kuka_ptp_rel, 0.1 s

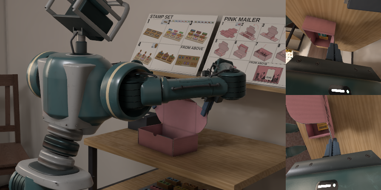R joints 95 41 -91 85 -70 74 -42, 535 -135 168, 5 41 -91, 100 -9 1, 2. L joints 78 40 -72 68 117 -80 -72, 563 164 144, -5 -67 -74, 100 -9 2, 2. Torso joints 343. Base. Camera -906 -1229 567, 69 70 -18, 71 -70 2

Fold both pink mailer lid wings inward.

R: PTP_REL {A1 0.20, A2 1.04, A3 -0.23, A4 2.08, A5 -0.87, A6 -1.39, A7 2.86}
R: GRIP(0.1)
L: PTP_REL {A1 -0.25, A2 0.99, A3 0.03, A4 1.94, A5 -0.36, A6 1.37, A7 2.06}
L: GRIP(0.0)
